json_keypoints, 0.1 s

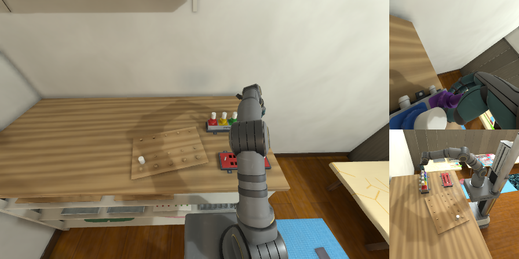R 595 -183 70, 0 2 -100, 40 -92 -2, 27, tips 15 18 104, 21 58 105, 5 58 105. Base. Camera 20 157 583, 70 -2 -72, -3 -100 0
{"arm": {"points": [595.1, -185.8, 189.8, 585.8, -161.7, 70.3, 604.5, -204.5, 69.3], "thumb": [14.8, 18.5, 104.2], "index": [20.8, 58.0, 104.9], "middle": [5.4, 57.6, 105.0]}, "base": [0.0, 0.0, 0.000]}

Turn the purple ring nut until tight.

{"arm": {"points": [595.9, -182.5, 190.1, 597.5, -166.1, 70.2, 593.9, -198.0, 70.1], "thumb": [15.3, 32.0, 101.2], "index": [19.4, 51.0, 103.1], "middle": [5.2, 50.5, 102.2]}, "base": [0.1, 0.0, 0.000]}
